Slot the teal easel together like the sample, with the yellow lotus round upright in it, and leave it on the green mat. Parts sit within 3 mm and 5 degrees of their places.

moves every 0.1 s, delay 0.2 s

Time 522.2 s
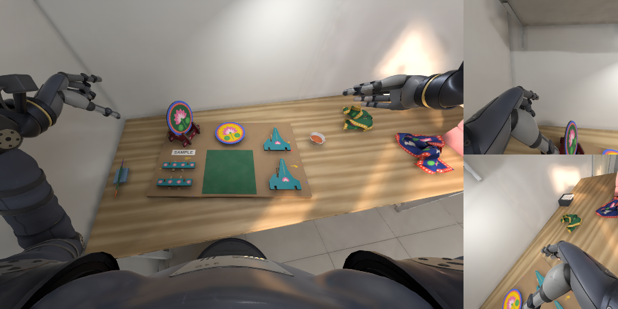C555 R582558343431549553571532563096t515488623i521606624m504606625r487607622l472604602e635572246 L416560338542565563551541424072t515512623i516395624m506457577r490460570l478461562e394610253

Ri502500500m501500500r500458494l502476507
Ri502500500m502500500r502437467l506446496
Rm502500500r503449447l507439468
Rr502476456l505461455
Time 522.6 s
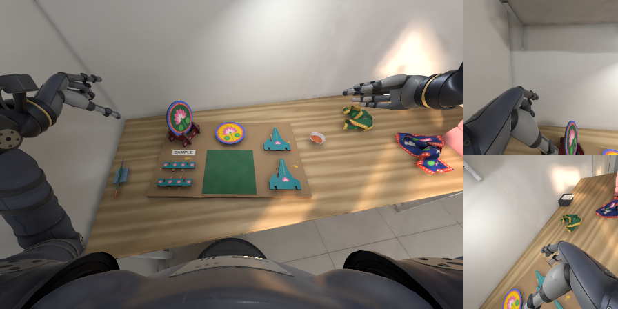C555 R582558343431549553571532563096t515488623i522605624m504606625r487577620l473589608e635572246 L416560338542565563551541424072t515512623i516395624m506456574r490460566l479461560e394610253

Rl501489465
Rr500500496l500501484
Rr500500498l500501494
R499500500r500501496l501500497
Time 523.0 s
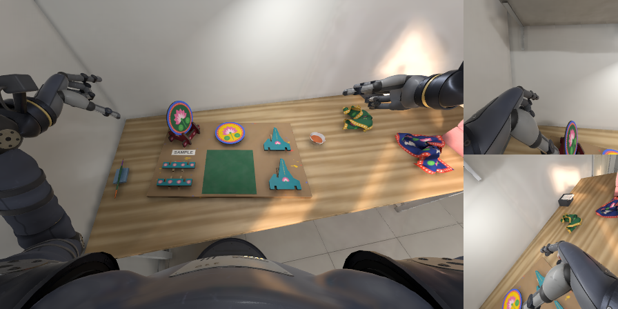C555 R582558343431549553571532563096t515488623i523606624m506606625r490539570l478539564e635572246 L416560338542565563551541424072t515512623i516395624m506456574r490460566l479461560e394610253

R497501500500499501500
R494501500500498503500r500500498
R490502499499496505500r500500499
R485502499498494507500e500502501
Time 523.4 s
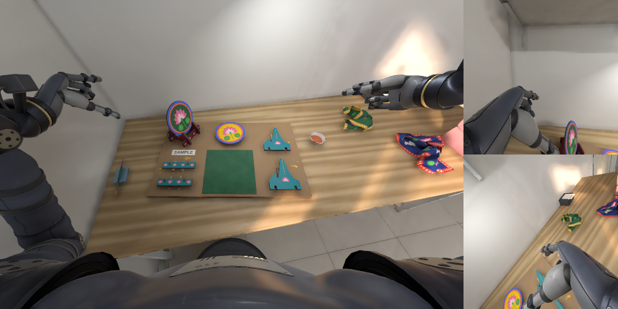C555 R581559343430549552570533564096t515488623i523606624m506606625r490540567l479539560e635572247 L416560338542565563551541424072t515512623i516395624m506456574r490460566l479461560e394610253

R481503499498493509500e499503502
R477502498498492512500e498503503
R474501497498491514500e498506502
R472499496498490516500e497507503
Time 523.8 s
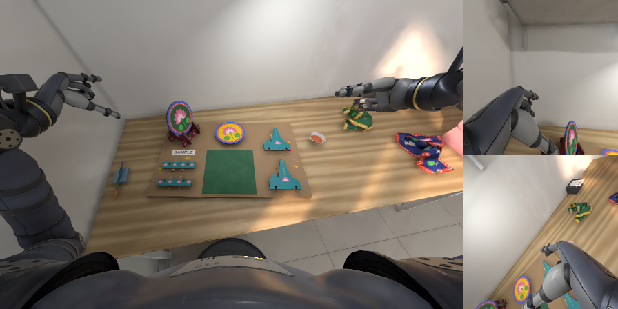C555 R573559343420541544559542569096t515488623i523606624m506606625r490540566l479539560e635573247 L416560338542565563551541424072t515512623i516395624m506456574r490460566l479461560e394610253

R470497494497489519500e496508504
R469494494497489521500e496509504
R468491493496489523500e495510506
R469487493495489525500e495510506
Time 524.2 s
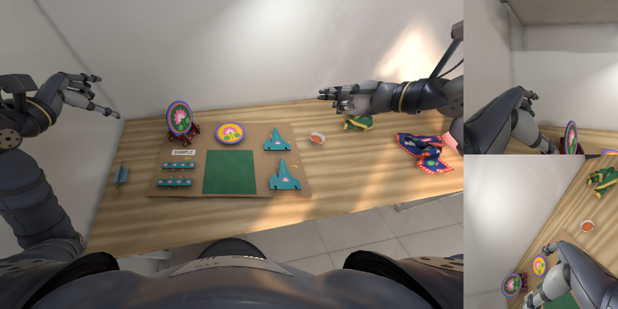C555 R560558340406519529535558574096t515488623i523606624m506606625r490540566l479539560e634576249 L416560338542565563551541424072t515512623i516395624m506456574r490460566l479461560e394610253

R471483494495490528500e494511506
R475480495493491530500e494511506
R479478497492492532500e493512507
R484476500490493534500e493512507
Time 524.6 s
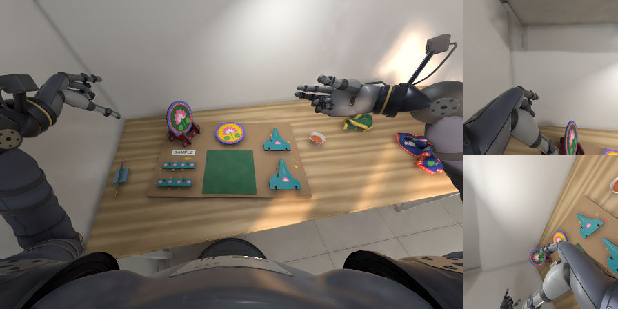C555 R547550336403483514498570571096t515488623i523606624m506606625r490540566l479539560e631580251 L416560338542565563551541424072t515512623i516395624m506456574r490460566l479461560e394610253

R490476505488494535500e492512508
R496478510486496535500e491512509
R500483516483498535500e490513510
R504489521480499535500e490513510
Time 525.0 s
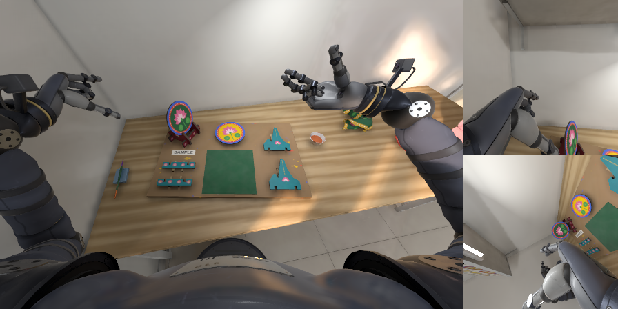C555 R541538337422438512454568557096t515488623i523606624m506606625r490540566l479539560e628585255 L416560338542565563551541424072t515512623i516395624m506456574r490460566l479461560e394610253

R506497527477500534500e490512510
R507507532473501533500e489511511
R506518536470501531500e488511511
R502531537467501528500e488511511
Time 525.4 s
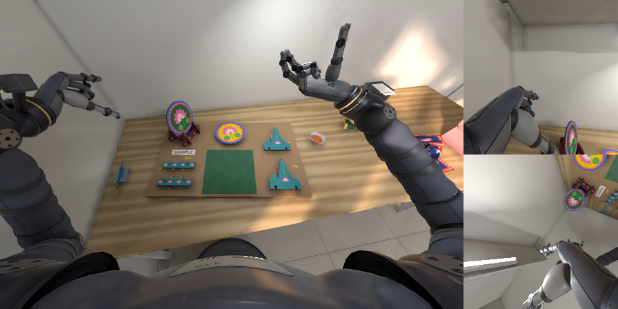C555 R545533349462415537422551537096t515488623i523606624m506606625r490540566l479539560e624590259 L416560338542565563551541424072t515512623i516395624m506456574r490460566l479461560e394610253

R496542535465501525500e488510512
R489553531462501522500e488509512
R481563525460500519500e487508512
R473571516458498515500e487507512
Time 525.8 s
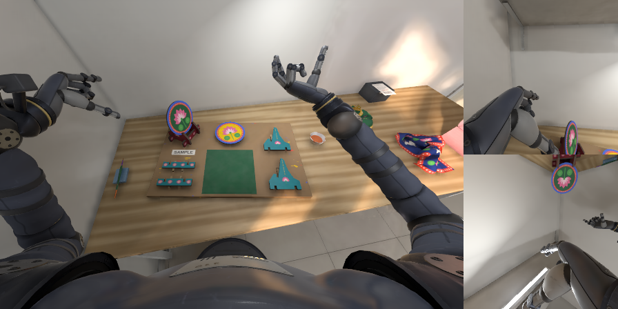C555 R545549366495436577406528518096t515488623i523606624m506606625r490540566l479539560e618595264 L416560338542565563551541424072t515512623i516395624m506456574r490460566l479461560e393610253

R468573506458496512500e487506513
R467572496458495509500e488505512
R472567491460495506500e490503512
R481557489464495503500e491501511
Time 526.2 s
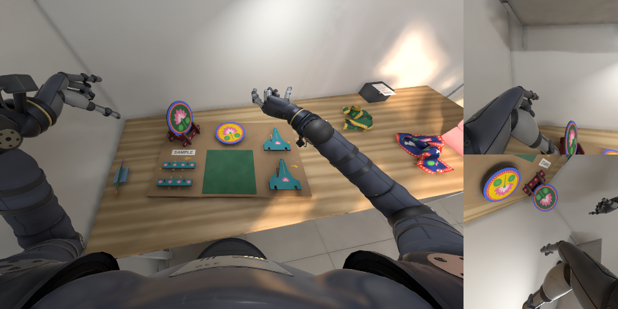C555 R533583373500493600401514501096t515488623i523606624m506606625r490540566l479539560e612599270 L416560338542565563551541424072t515512623i516395624m506456574r490460566l479461560e394610253

R493545491468495501500e493500510
R502532494471495501500e495498510
R508522496474495502500e496497509
R509514496477495504500e496498507
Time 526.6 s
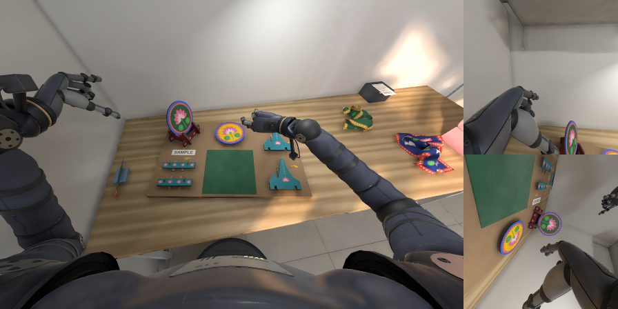C555 R527608368493544590401507488096t515488623i523606624m506606625r490540566l479539560e608600274 L416560338542565563551541424072t515512623i516395624m506456574r490460566l479461560e394610253

R507507494480493506500e497498507
R504501490482491507500e497498507
R501496488484490508500e497498506
R497494485485488509500e496498506
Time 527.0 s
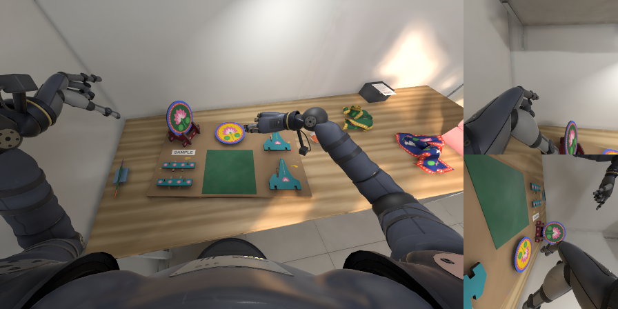C555 R530614365481570569403495478096t515488623i523606624m506606625r490540566l479539560e606599277 L416560338542565563551541424072t515512623i516395624m506456574r490460566l479461560e394610253

R493493481486487510500
R489491478488486510500
R486490476489484510500
R485490475489484510500e494499507
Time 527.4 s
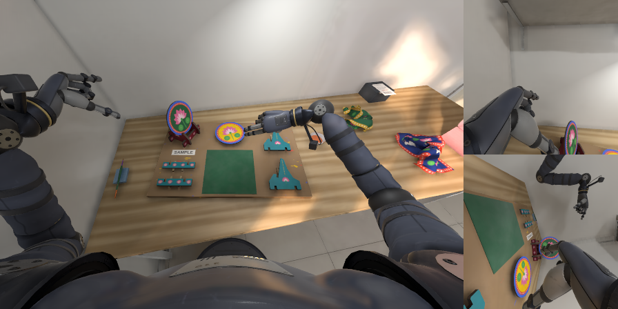C555 R527612356460578547410476463096t515488623i523606624m506606625r490540566l479539560e605599280 L416560338542565563551541424072t515512623i516395624m506456574r490460566l479461560e394610253

R485491474490485509500e495499506
R486491475492485508500e494501505
R488491476493486508500e493501505
R491491479493488507500e494501504
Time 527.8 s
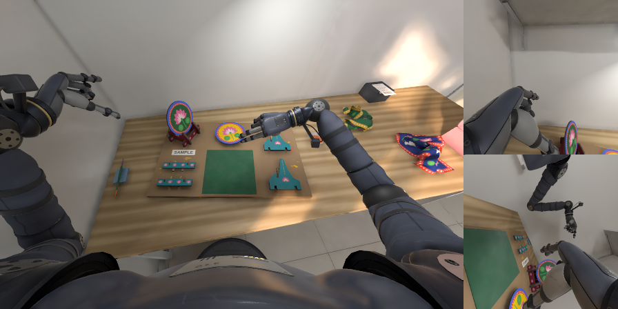C555 R520608344440577523425457449096t515488623i523606624m506606625r490540566l479539560e602599282 L416560338542565563551541424072t515512623i516395624m506456574r490460566l479461560e394610253

R492493482494489506500e495501504
R494494486496491505500e496501504
R496495489497493504500e497501502
R497496492498495503500e497500502
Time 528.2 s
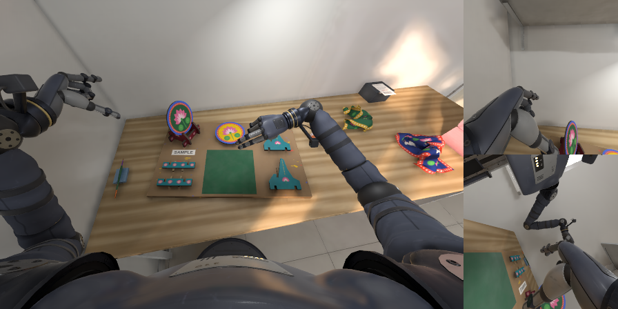C555 R515604335430571505440446441096t515488623i523606624m506606625r490540566l479539560e599600284 L416560338542565563551541424072t515512623i516395624m506456574r490460566l479461560e394610253

R498497495499497502500
R500499498499499501500
R500500500
hold
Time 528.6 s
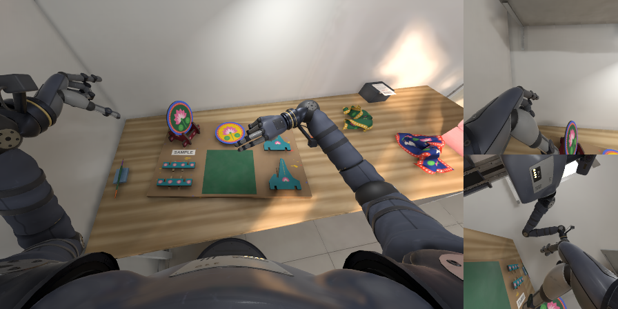C555 R514602332427568499447442439096t515488623i523606624m506606625r490540566l479539560e598600285 L416560338542565563551541424072t515512623i516395624m506456574r490460566l479461560e394610253

hold
L507510504497501502500t500498501i500502501
L515521509493502505500t500490501i500510501
L523532513489504508500t500488501i500512501
L528539515486505511500t500487501i500512500
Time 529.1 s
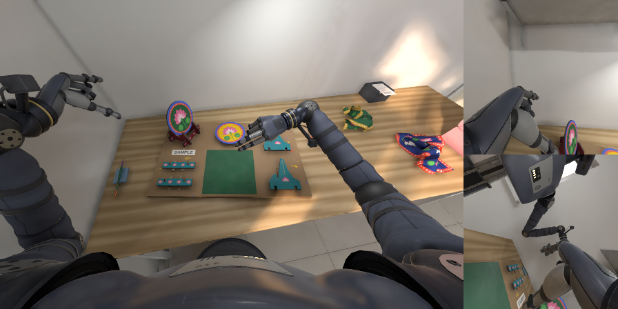C555 R514602332427568499446441439096t515488623i523606624m506606625r490540566l479539560e598600285 L417562339541567562550540423072t515512623i516395624m506456574r490460566l479461560e394610253

L531545515484505513500i500512490
L533547514484505515500t500496499i500514484
L533548510484505516500t500499497i501511484
L533548506485506518500t500495493i500503492
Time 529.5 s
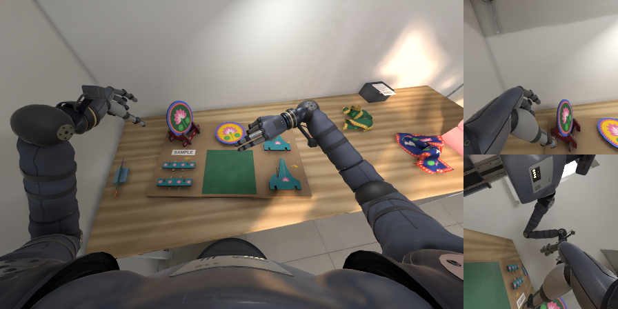C555 R514602332427568499446442439096t515488623i523606624m506606625r490540566l479539560e598600285 L428579344533584544539530413048t515497626i516412624m506456574r490460566l479461560e393608257

L531549501485506521500t500490486i500502497
L529550497486506524500t500489484
L525548493488506525500t500492491i500500499
L520545490490506526500t500497502i501507499m500500499r500499498l500500499
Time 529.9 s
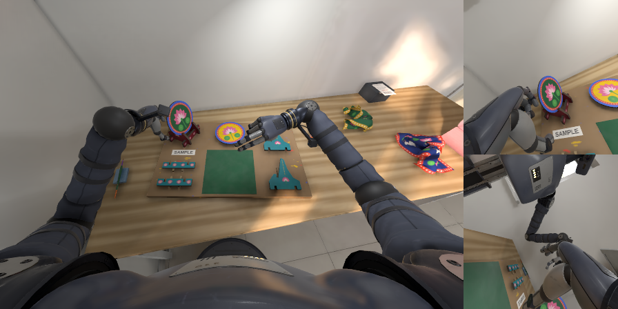C555 R514602332427568499446442439096t515488623i523606624m506606625r490540566l479539560e598600285 L441601346510597520524517405036t516490619i516422608m506456574r490460566l479461560e397607267

L514540488492507528500t500502501i500501500m501500500r500499500
L509537487493507529500t500499499i501503499m501500500r500500499
L505532487495506527500t500490494i501507498m500500497r500500498l500499498
L503528487497505525500t501498496i500498501m499500500r500500501l500500501
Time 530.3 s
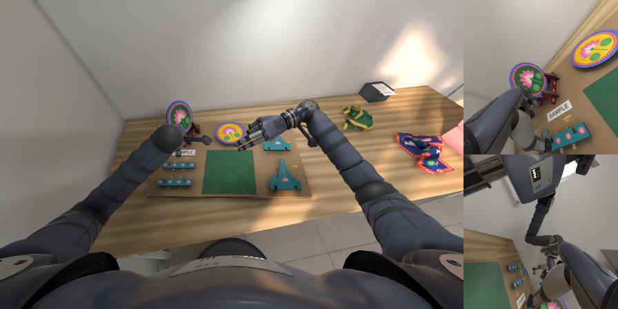C555 R514602332427568499446442439096t515488623i523606624m506606625r490540566l479539560e598600285 L449621342471596505510508401027t516484612i517427607m506456574r490460565l479461559e404608273

L501521489498504520500t500501499i500500501r500500501l500500501
L500515492498503514500t500504499i499494501m500500502
L500508496499502508500
hold
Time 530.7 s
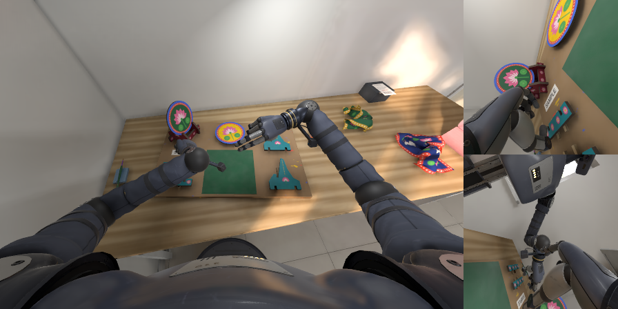C555 R514602332427568499446441439096t515488623i523606624m506606625r490540566l479539560e598600285 L449633336438579503500504400024t516480607i517427607m506456573r490460566l479461560e408610275

hold
hold
L493510500
L487519501499500499500
